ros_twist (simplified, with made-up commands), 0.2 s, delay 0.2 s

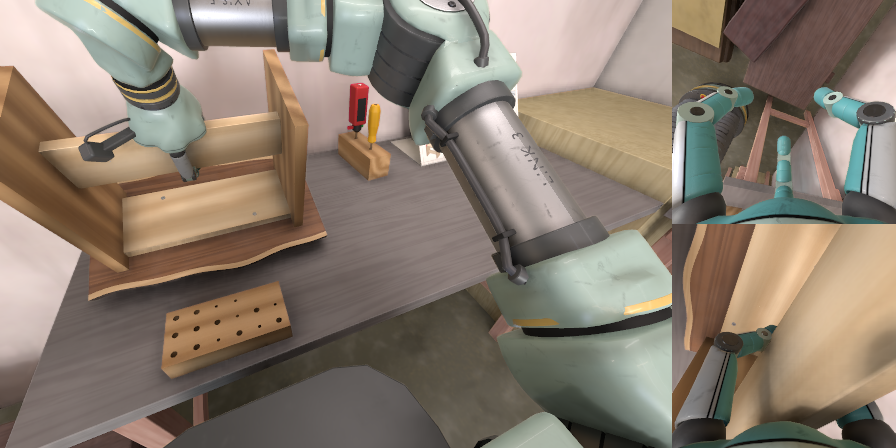R 578 40 1067, 49 0 -87, 87 1 49, 0, tips 0 -13 146, 5 -2 144, -4 -3 145. L 367 748 962, -2 2 -100, 59 81 0, 75, tips 0 45 146, 39 -23 146, -39 -23 146. Base. Head -22 41. Camera 109 -28 1291, 70 -29 -66, -38 -93 1

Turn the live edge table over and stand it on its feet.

right_twist: {linear: {x: -0.021, y: 0.001, z: -0.028}, angular: {x: 0.01, y: -0.18, z: 0.01}}
right_gripper: {position: 0.050}
right_thumb: {thumb_x: 0.000, thumb_y: 0.000, thumb_z: 0.000}
right_index: {index_x: 0.000, index_y: 0.000, index_z: 0.000}
right_middle: {middle_x: 0.000, middle_y: 0.000, middle_z: 0.000}
left_twist: {linear: {x: 0.001, y: 0.002, z: -0.002}, angular: {x: 0.00, y: 0.00, z: 0.00}}
left_gripper: {position: 0.074}
left_thumb: {thumb_x: 0.000, thumb_y: 0.000, thumb_z: 0.000}
left_index: {index_x: 0.000, index_y: 0.000, index_z: 0.000}
left_middle: {middle_x: 0.000, middle_y: 0.000, middle_z: 0.000}
cmd_vel: {linear: {x: 0.000, y: 0.000}, angular: {z: 0.00}}
head: {pan: 0.00, tilt: 0.00}
